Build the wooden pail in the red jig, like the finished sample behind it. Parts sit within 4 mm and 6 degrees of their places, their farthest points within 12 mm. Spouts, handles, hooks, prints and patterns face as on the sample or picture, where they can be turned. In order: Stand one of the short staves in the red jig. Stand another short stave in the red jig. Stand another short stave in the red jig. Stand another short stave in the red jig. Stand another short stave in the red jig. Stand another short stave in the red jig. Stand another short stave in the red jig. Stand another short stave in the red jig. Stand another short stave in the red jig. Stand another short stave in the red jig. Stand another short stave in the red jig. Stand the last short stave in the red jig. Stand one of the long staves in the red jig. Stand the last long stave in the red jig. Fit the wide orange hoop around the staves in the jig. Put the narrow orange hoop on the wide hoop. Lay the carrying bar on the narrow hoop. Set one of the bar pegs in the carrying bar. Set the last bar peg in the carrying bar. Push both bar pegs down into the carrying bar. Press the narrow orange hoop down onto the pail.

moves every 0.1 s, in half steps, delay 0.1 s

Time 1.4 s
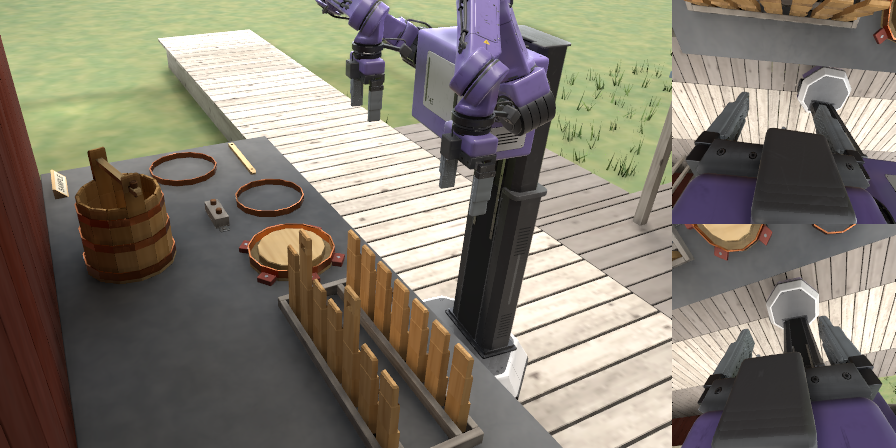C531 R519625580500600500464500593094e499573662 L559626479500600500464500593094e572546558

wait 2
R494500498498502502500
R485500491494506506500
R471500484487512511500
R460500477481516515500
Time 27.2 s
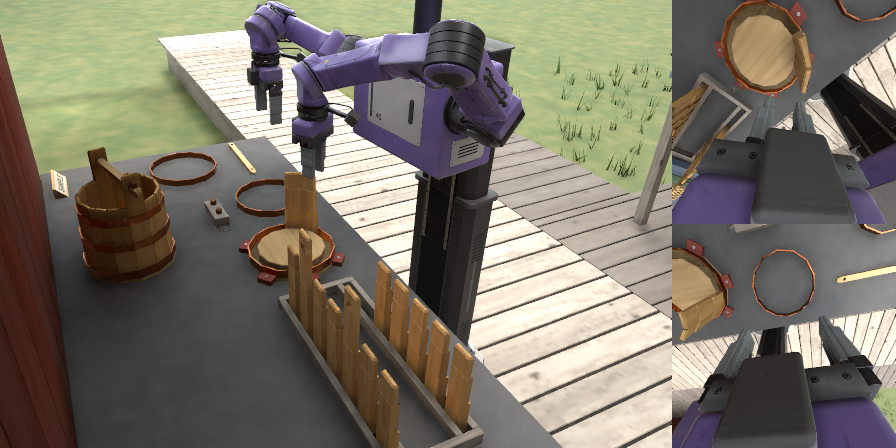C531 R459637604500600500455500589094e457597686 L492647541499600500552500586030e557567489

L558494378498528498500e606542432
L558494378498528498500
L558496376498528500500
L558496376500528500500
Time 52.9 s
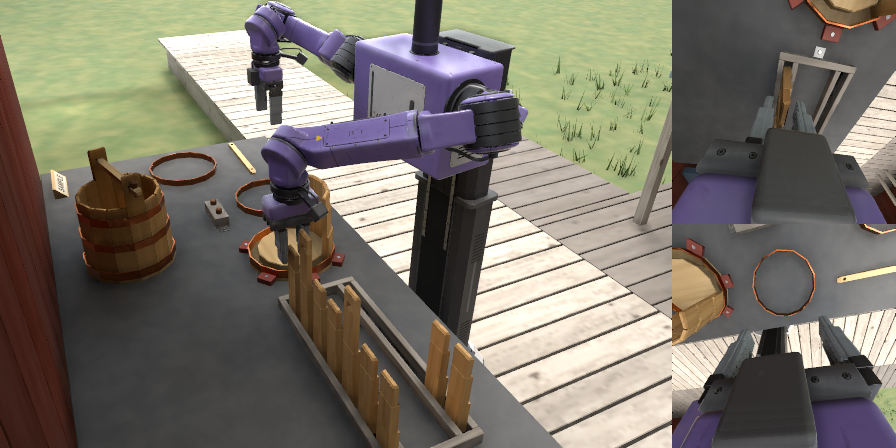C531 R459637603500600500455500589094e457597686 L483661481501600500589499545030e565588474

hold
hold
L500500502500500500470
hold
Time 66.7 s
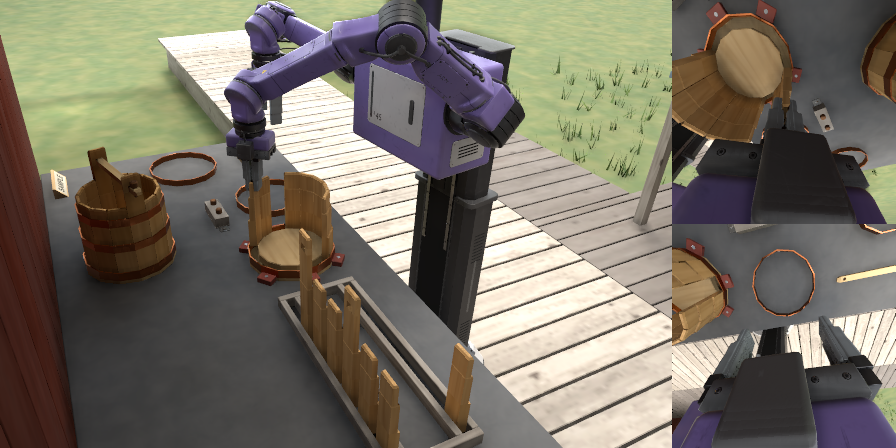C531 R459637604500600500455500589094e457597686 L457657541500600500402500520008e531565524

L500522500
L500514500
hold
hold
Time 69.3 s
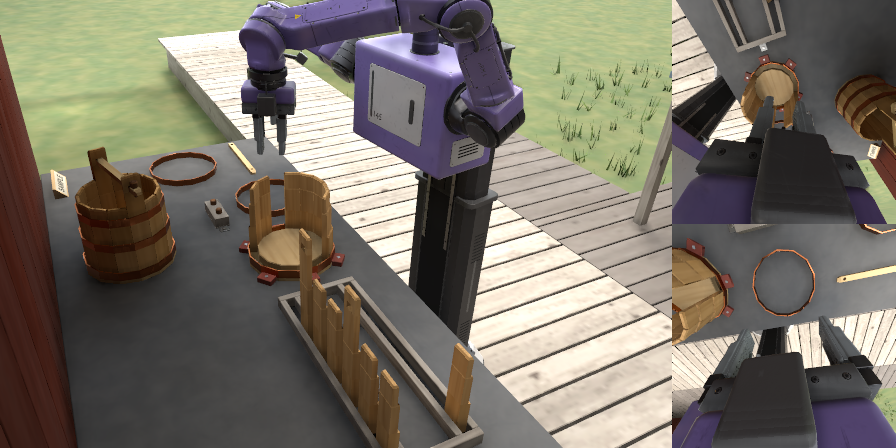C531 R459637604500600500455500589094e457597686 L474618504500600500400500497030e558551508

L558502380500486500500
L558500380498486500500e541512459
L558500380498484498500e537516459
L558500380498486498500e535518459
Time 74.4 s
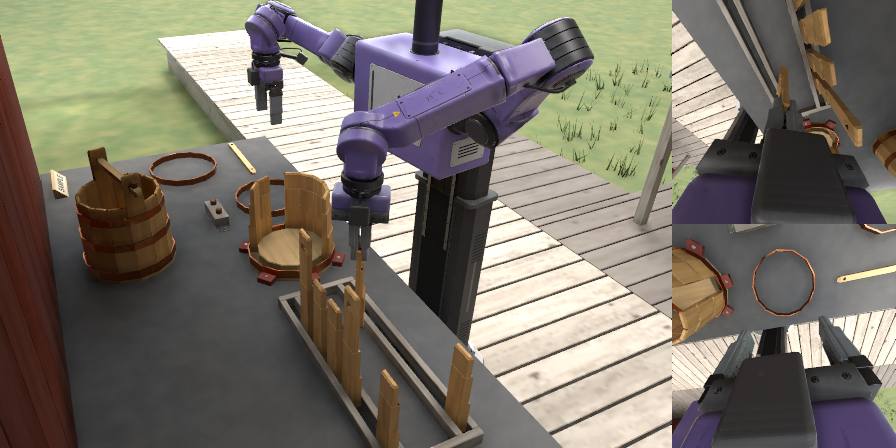C531 R459637604500600500455500589094e457597686 L512647470500600499401500516008e588562487

L462510625502538500500e461484515
L460510625502538500500e453484514
L462512627502540500500e446486518
L460512627502538500500e440486521
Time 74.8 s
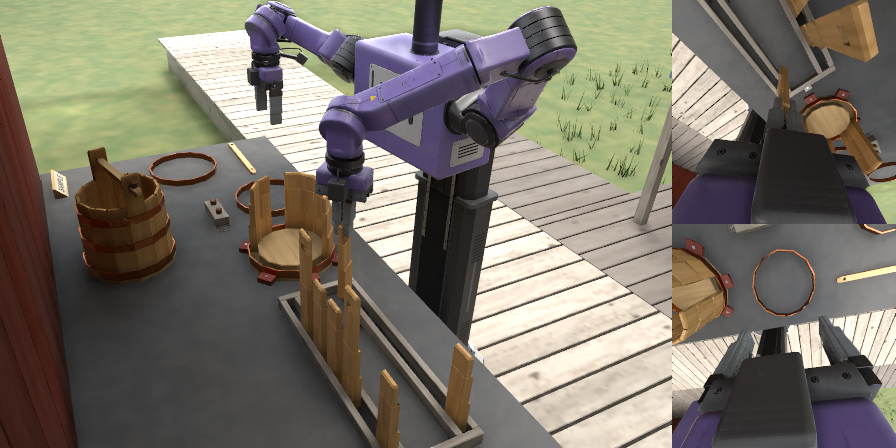C531 R459637604500600500455500589094e457596686 L505649492501600499408501539008e580558491

L460512627502538500500e434488525
L458512619502532500500e430490527
L458512603502522500500e432494529
L464512579502512500500e442496525
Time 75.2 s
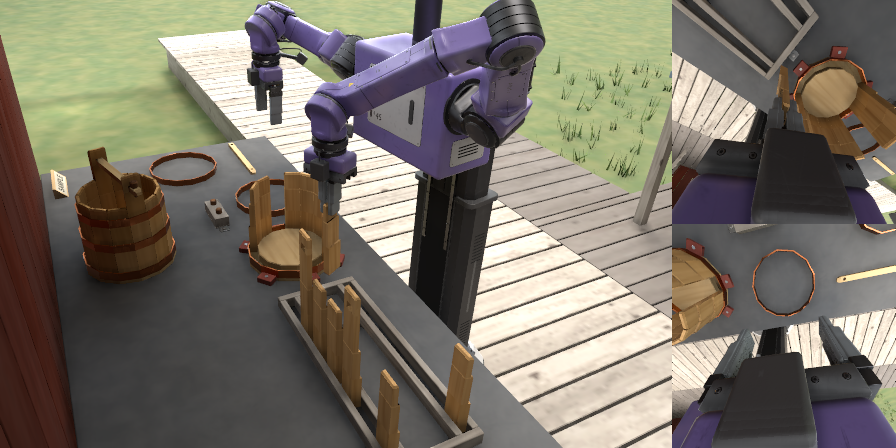C531 R459637604500600500455500589094e457596686 L498651514501600499419501558008e568556496

L471510556
L481506533502502502500
L491504515
hold
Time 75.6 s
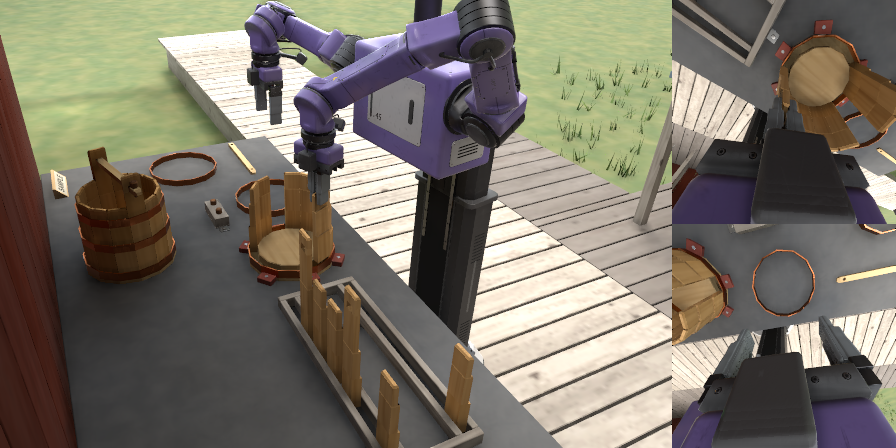C531 R459637604500600500455500589094e457596686 L493653524500600500421500561008e562556499

hold
hold
L502504502
L502512504
L502520504
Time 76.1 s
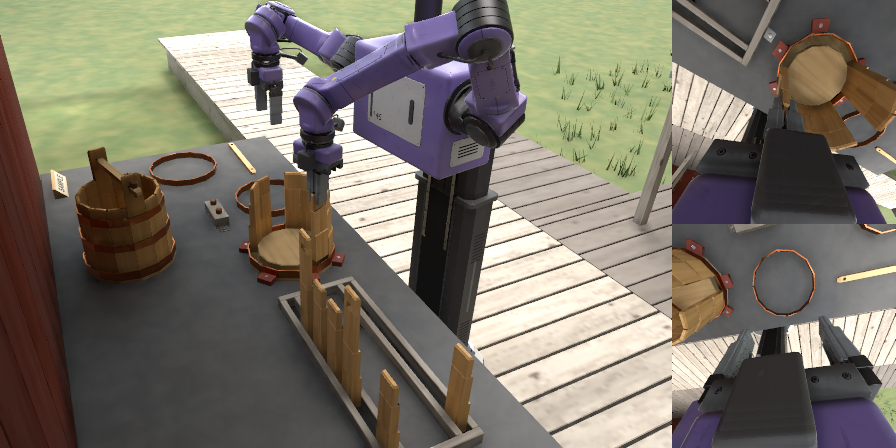C531 R459637604500600500455500589094e457597686 L493653524500600500421500561008e561556499

L502526502
L502528500
L502524500
L500514500
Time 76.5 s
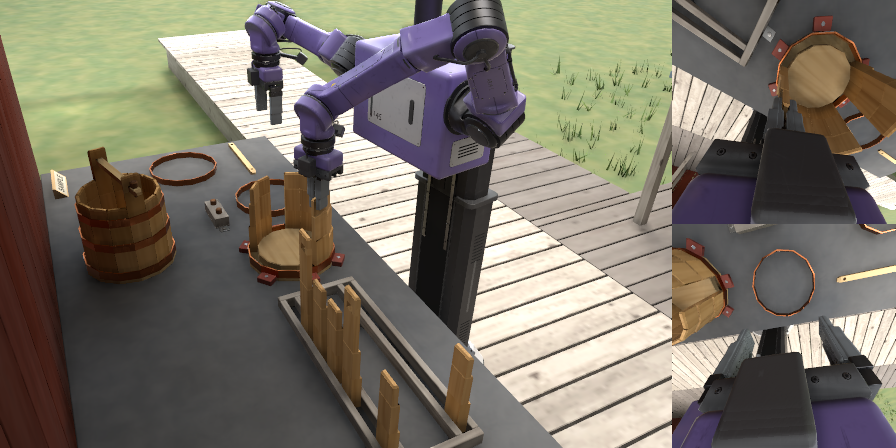C531 R459637604500600500455500589094e457597686 L494658524500600500421500561008e559557499

hold
hold
hold
L500500500500500500522
hold
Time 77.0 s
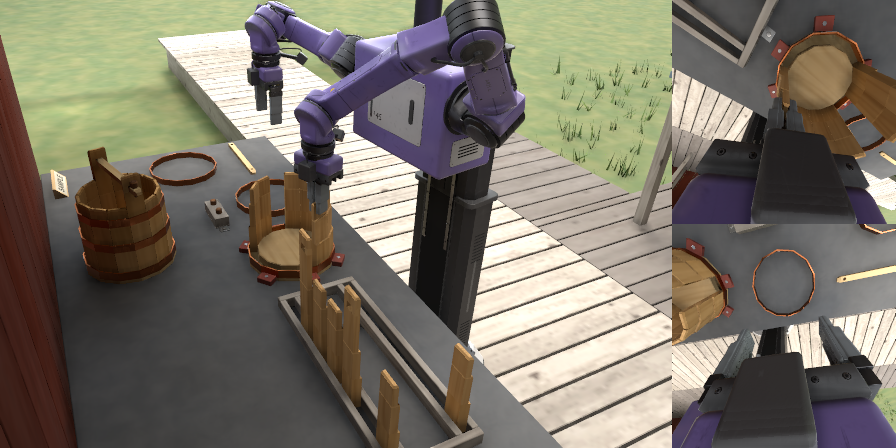C531 R459637604500600500455500589094e457597686 L494659524500600500421500561008e558557499

hold
hold
L502494500
L502484500
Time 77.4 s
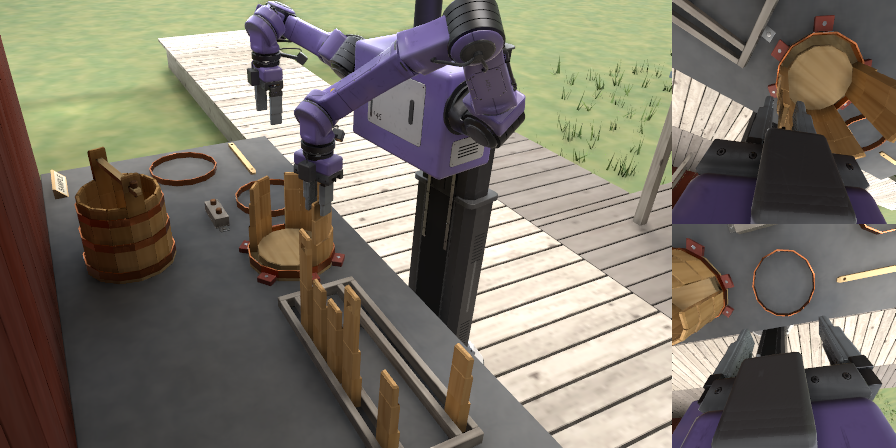C531 R459637604500600500455500589094e457597686 L494659524500600500421500561030e558557499

L502466496500502500500e520496496
L505448488500506500500e533494491
L514444471500514500500e548498480
L528454450500526500500e561506467
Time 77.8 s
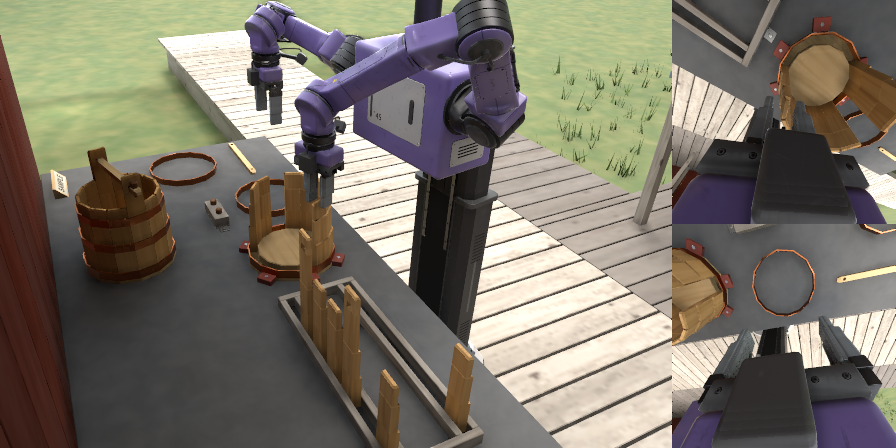C531 R459637604500600500455500589094e457597686 L494651522500600500423500564030e564556498

L542470425500540498500e572522450
L554484404500550498500e585540439
L559494390500556500500e593552435
L561498386500560500500e597562440
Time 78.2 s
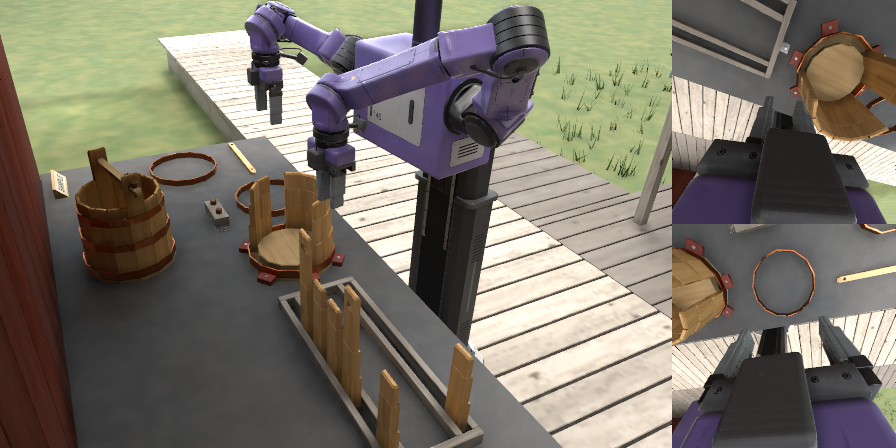C531 R459637604500600500455500589094e457597686 L503647507500600501444500583030e579562487

L563498387498562500500e594566449
L563496387498562498500e592570459
L563496387498560498500e587574467
L561496385498560498500
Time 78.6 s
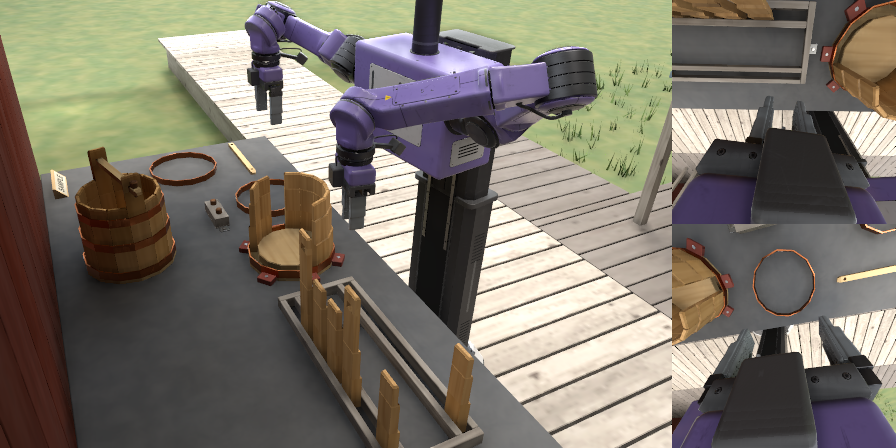C531 R459637604500600500455500589094e457597686 L514646487500600501479499598030e596575479

L563498385498560500500
L563496385498562500500
L563498385498562498500e555574490
L561496385498562498500e543578491
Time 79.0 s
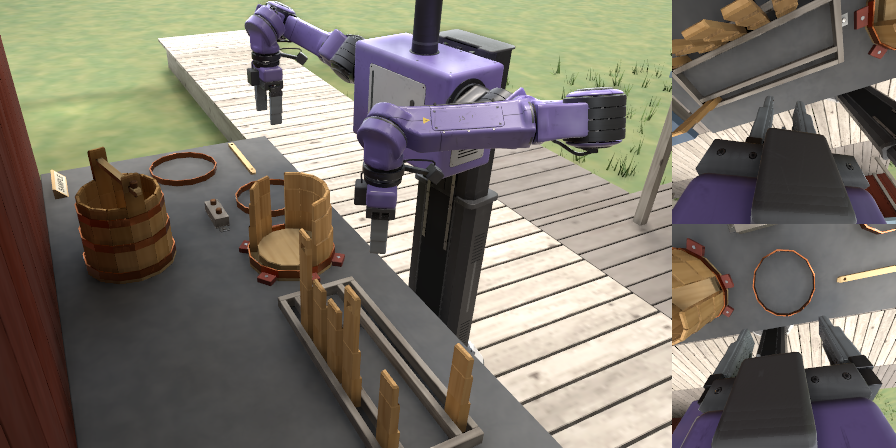C531 R459637604500600500455500589094e457597686 L527645463500600501522500598030e609589476

L561498385498560498500
L563498385498560500500
L563496385498560500500
L563496385498560498500
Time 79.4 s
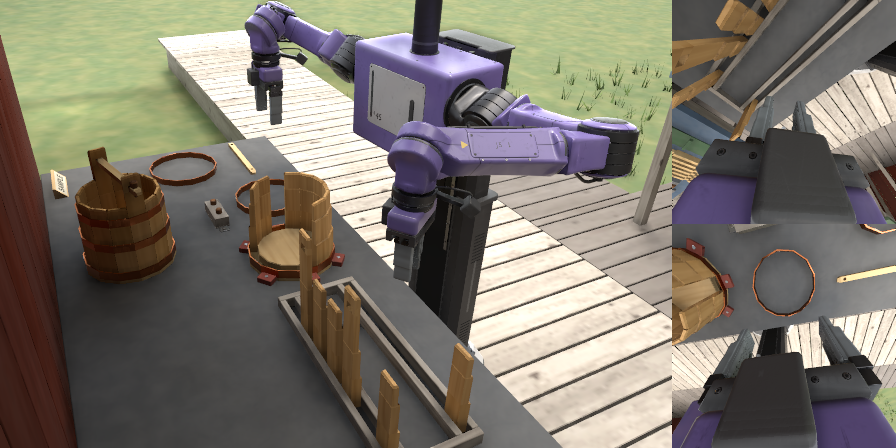C531 R459637603500600500455500589094e457597686 L538645443499600501556500583030e614599476

L563496385498560498500
L563496385498560498500
L557502394498556500500
L549516410498548500500
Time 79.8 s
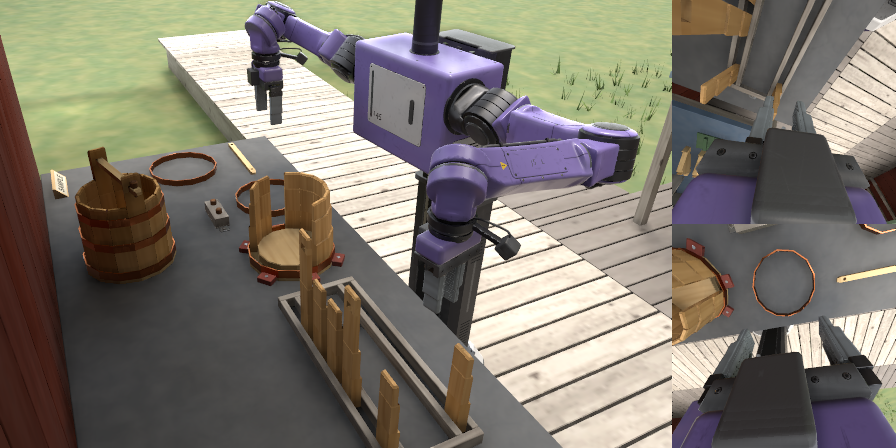C531 R459637604500600500455500589094e457597686 L547644425500600501580499560030e614600475

L537534433498536500500
L524552456498524500500
L512560477
L503560490
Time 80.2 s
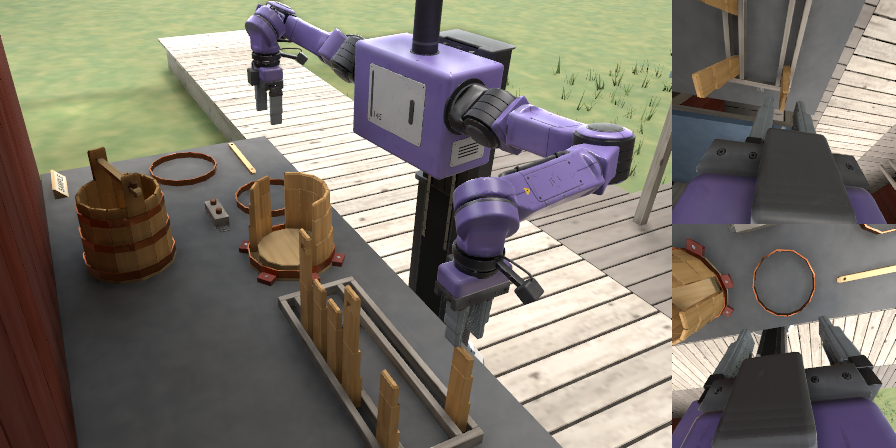C531 R459637603500600500455500589094e457597686 L553652416500600501589500545030e612601474

L500550498
L500540500
L500528500
hold
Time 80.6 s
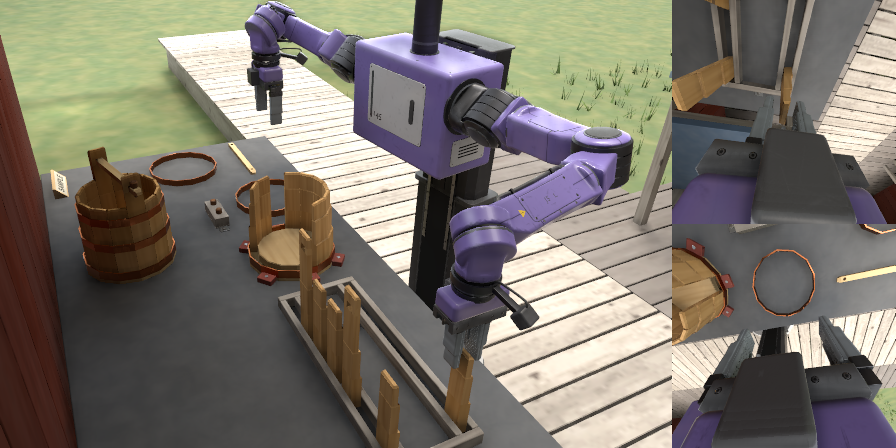C531 R459637604500600500455500589094e457597686 L553660415500600500589500545030e612602474

hold
L500500500
hold
hold
L500500500500500500470
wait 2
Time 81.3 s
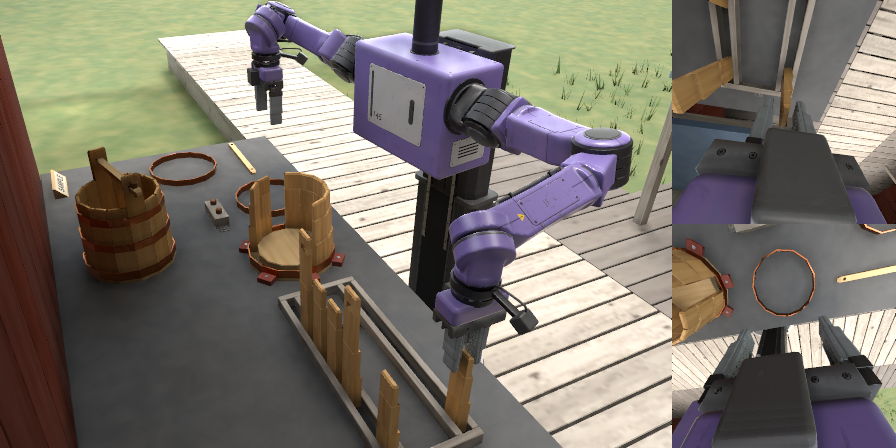C531 R459637604500600500455500589094e457597686 L553661415500600500589500545008e612602474

hold
L500494500
L500484500
L500464500
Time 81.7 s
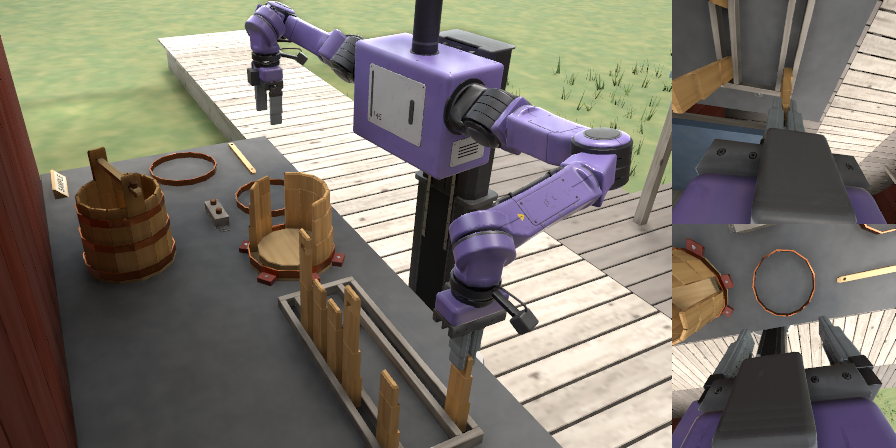C531 R459637603500600500455500589094e457597686 L553660415500600500589500545008e612602474

L500440502
L493424507500496500500
L484426519500488498500
L471444536500474498500
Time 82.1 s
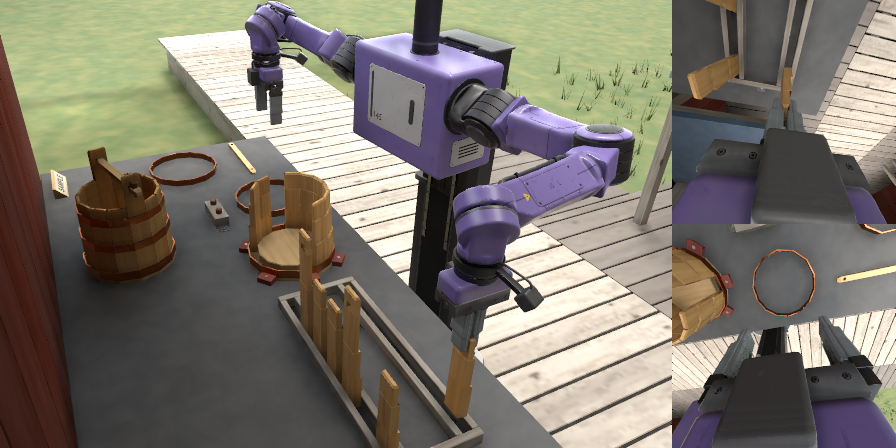C531 R459637604500600500455500589094e457597686 L551647417500600500587500549008e612599475

L455466557500458500500
L440486575500442500500
L429498589500432500500
L422506596502426500500
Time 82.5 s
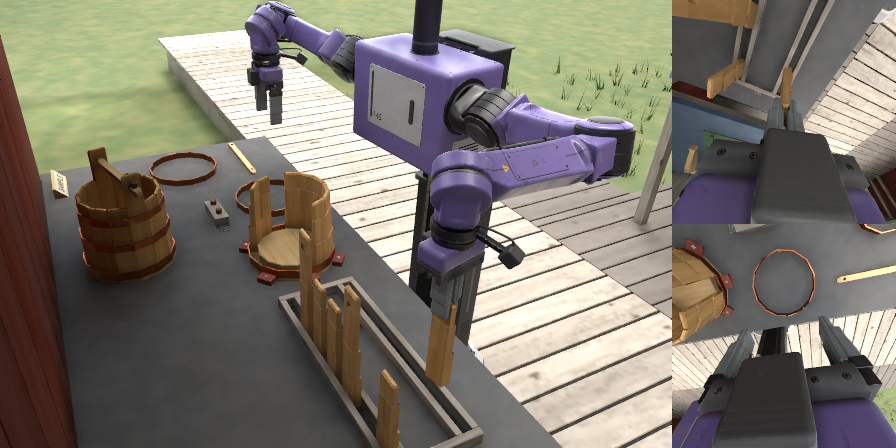C531 R459637603500600500455500589094e457596686 L542644429501600499568500573008e612596475

L418508600502424500500e474468498
L418506600502424500500
L420508600500424500500
L420506600500424502500
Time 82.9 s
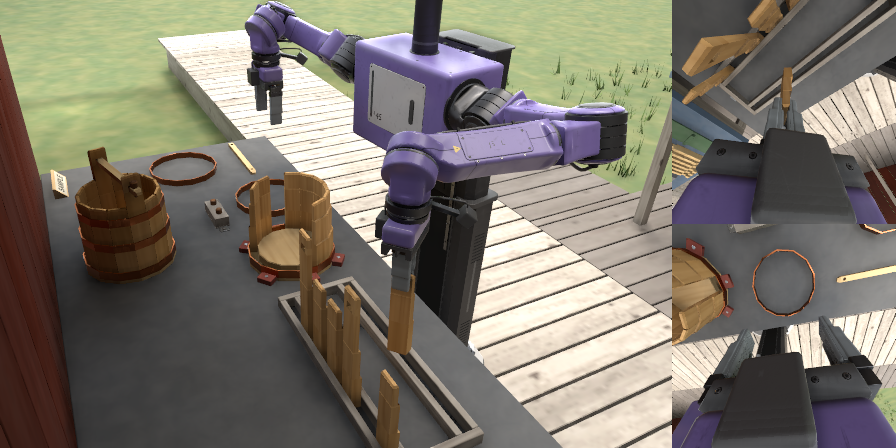C531 R459637603500600500455500589094e457596686 L527646446501600500527500596008e606589475

L420508600500424502500
L418506600500424502500e433438511
L418508600502424500500e424438516
L418508600502422502500e418440522
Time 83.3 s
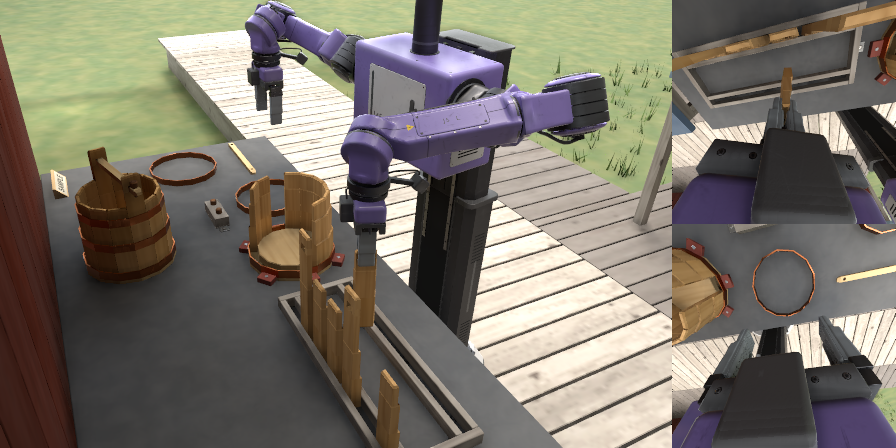C531 R459637604500600500455500589094e457596686 L513647464501600499480501598008e594577477

L418508600502422502500e413440531
L418506600500424502500e409442537
L418506600500424502500e402446544
L418506600500424502500e402452552
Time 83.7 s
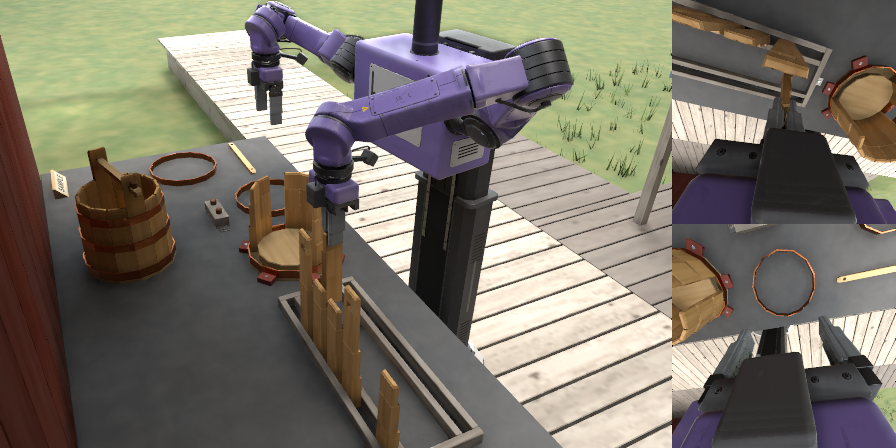C531 R459637604500600500455500589094e457596686 L499648482501600500437501578008e578566484

L418506600502424502500e401458562
L416506600502424502500e400464568
L416506600500424502500e402472574
L418508602500424502500e405480579
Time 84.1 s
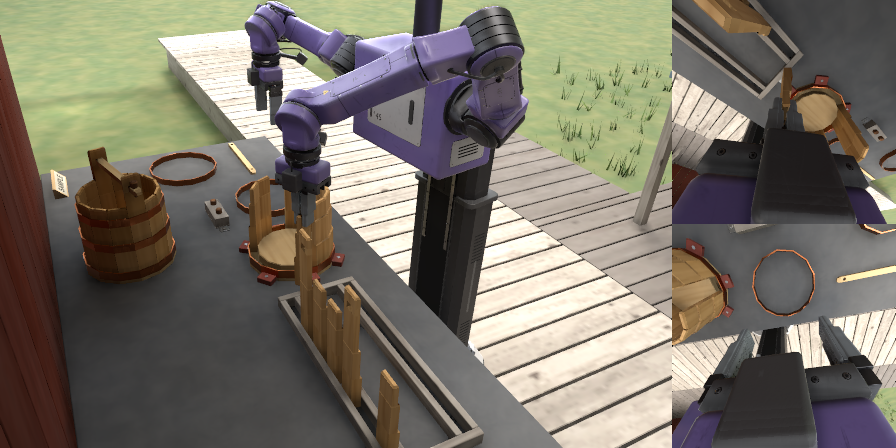C531 R459637604500600500455500589094e457596686 L484650500501600500408501540008e560559496

L418508602500424502500e409488585
L416506600502426502500e413496587
L416506598502430502500e419506588
L421508590500442502500e428514578
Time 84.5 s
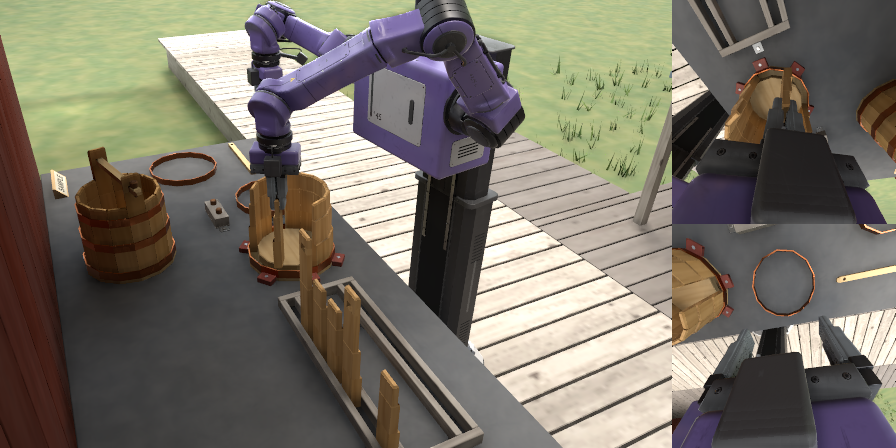C531 R459637604500600500455500589094e457596686 L470651518501600500400501494008e544558511

L430508579500460502500
L441508560500478502500
L457506541502492502500
L474504524
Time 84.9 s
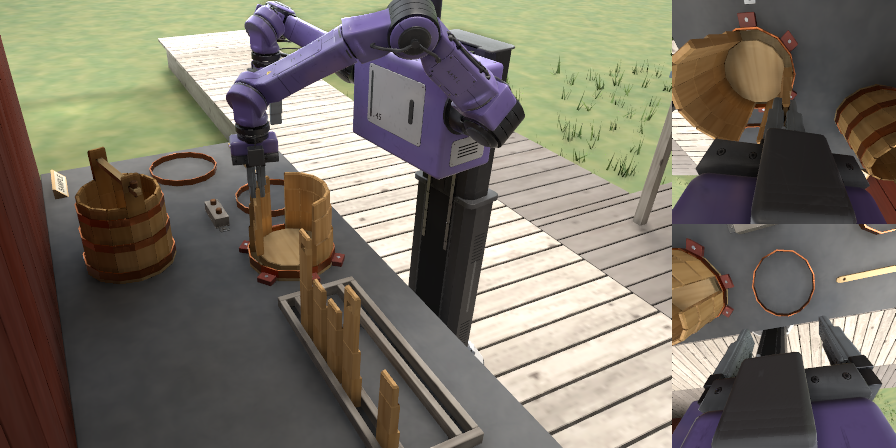C531 R459637604500600500455500589094e457596686 L458653530501600500403501476008e534562521

L489502511
hold
hold
hold
L498506502
